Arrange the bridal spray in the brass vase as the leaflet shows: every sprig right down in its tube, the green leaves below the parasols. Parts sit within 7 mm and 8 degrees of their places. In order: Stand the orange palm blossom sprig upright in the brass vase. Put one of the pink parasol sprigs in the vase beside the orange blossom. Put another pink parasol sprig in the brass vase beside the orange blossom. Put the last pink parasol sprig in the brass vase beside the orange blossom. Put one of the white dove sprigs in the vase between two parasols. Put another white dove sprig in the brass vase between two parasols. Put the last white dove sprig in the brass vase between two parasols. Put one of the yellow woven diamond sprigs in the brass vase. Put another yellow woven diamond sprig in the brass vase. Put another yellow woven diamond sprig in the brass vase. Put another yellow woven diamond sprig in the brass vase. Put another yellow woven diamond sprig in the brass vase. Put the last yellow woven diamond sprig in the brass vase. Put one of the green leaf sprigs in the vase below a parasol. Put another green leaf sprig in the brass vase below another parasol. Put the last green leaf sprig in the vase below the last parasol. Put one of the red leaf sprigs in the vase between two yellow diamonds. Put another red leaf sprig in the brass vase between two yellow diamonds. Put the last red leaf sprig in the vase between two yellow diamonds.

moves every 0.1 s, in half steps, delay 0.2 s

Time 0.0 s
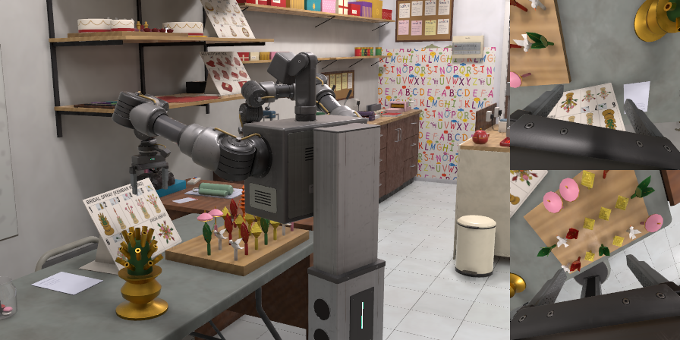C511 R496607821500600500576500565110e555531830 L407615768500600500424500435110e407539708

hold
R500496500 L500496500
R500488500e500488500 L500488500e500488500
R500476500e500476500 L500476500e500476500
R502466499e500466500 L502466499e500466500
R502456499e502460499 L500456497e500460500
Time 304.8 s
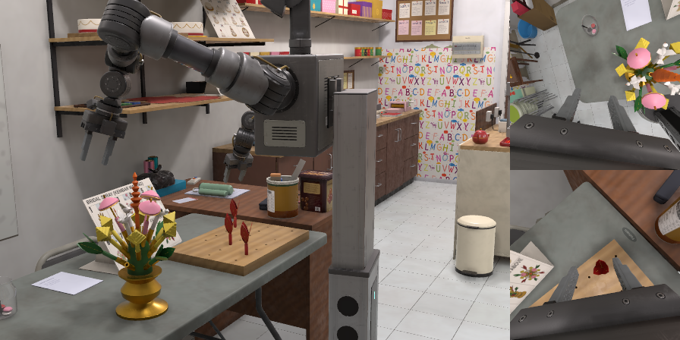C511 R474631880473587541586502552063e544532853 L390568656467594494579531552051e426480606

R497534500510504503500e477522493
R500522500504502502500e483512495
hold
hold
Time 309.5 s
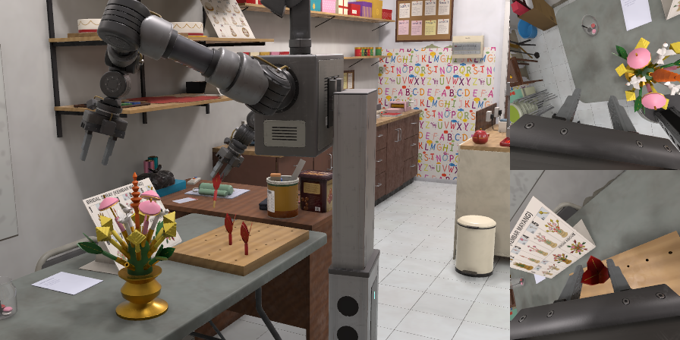C511 R457623863441581501558541570042e549531853 L390568656467594494579531552051e426480606

R472472461481478515500e487498500
R477476467486482511500
R483478475489486509500
R492488486494492505500
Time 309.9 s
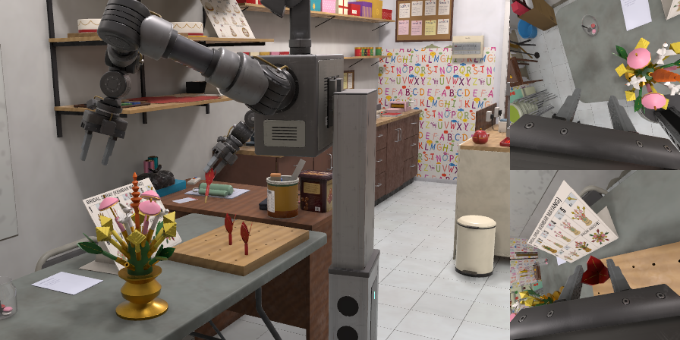C511 R450617854435573479541557572042e547531853 L390568656467594494579531552051e426480606

hold
R502500499
hold
hold
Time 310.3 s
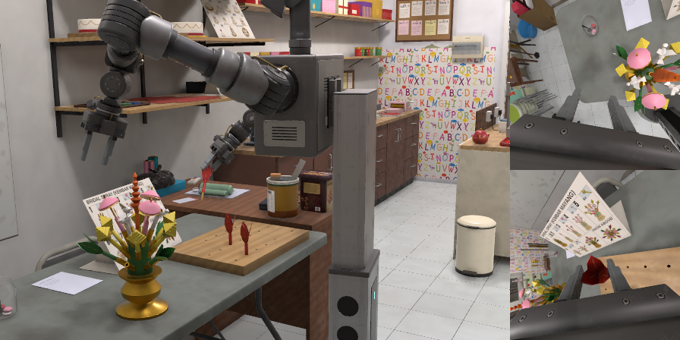C511 R448614851433569471533562571042e546531853 L390568656467594494579531552051e426480606

B500500502
B500500511
B500500524
R498498497 L499500496 B500500536
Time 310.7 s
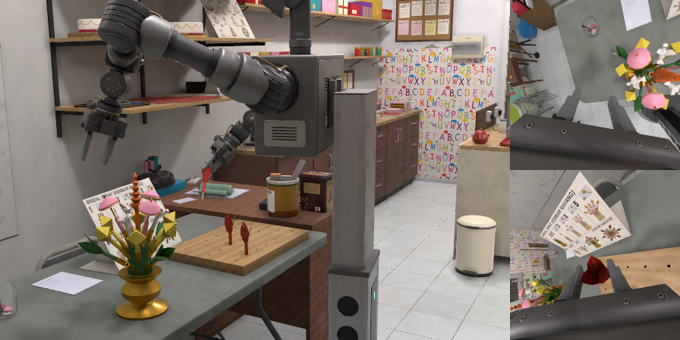C511 R448614851433569471533562571042e546531853 L390568656467594494579531552051e427480606

R495498494 L499502493 B500500547
L499502493 B500500556
L501500494 B500500565
B500500570
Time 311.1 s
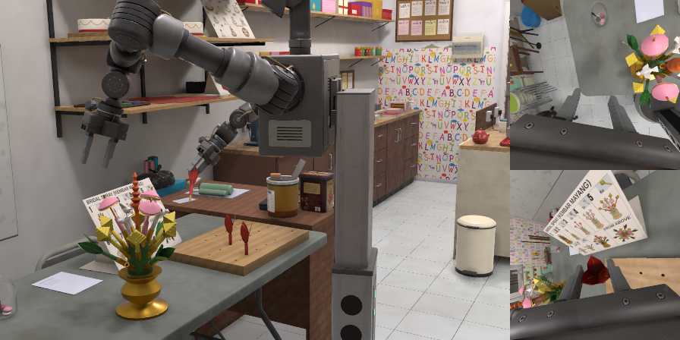C511 R432614840437569465526562574042e529531852 L394568640468594490574531560051e436480594

B500500573
R500498500 B500500576
L502500499 B500500577
R500500497 B500500573
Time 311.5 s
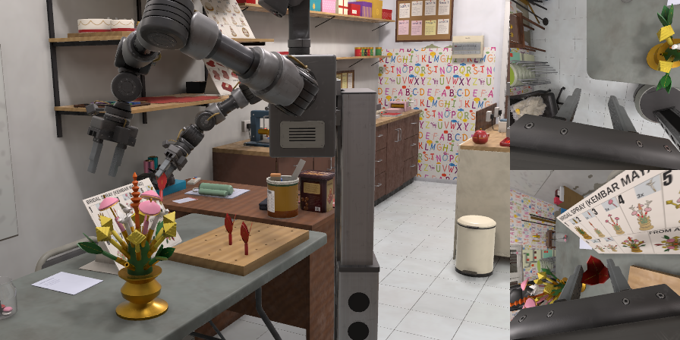C511 R403614813445569452510562578042e496531846 L408568609471594484560531574051e459480574

B500500568
B500500561
L501498504 B500500553
R501500504 B500500543
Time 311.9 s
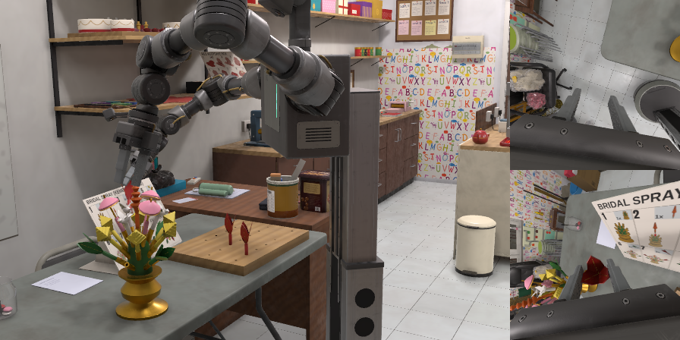C511 R380614777458569442492562578042e462531830 L430568580475594478541531586051e488480557

R501500504 B500500532
R501500504 L498500501 B500500519
L497500502 B500500508
R501500504
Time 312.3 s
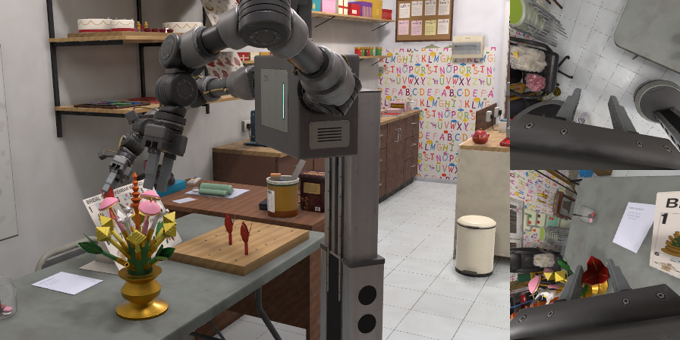C511 R370614754466569436481562577042e444531818 L447568566478594475529531591051e507480551

R501500504 L498498504
hold
hold
hold
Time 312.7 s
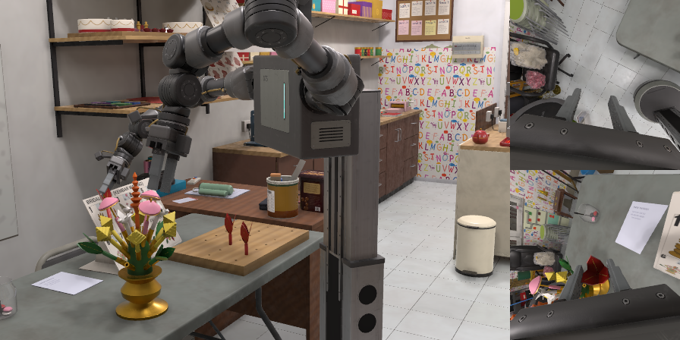C511 R369614752467569436480562576042e443531817 L448568565479594475528531591051e508480550

R503504488494494499500
R506510475489486499500
R506516462482480499500
R507516451475476497500
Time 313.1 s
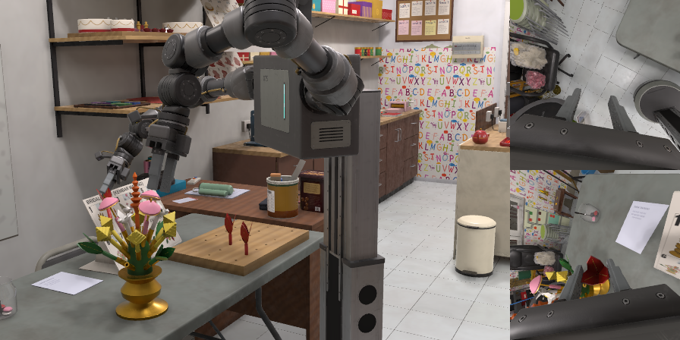C511 R369614751468568434479563575042e442532816 L448568565479594475528531591051e508480550

R511516443473472496500
R516518436475472494500
R525526432478476495500
R533532433482482497500
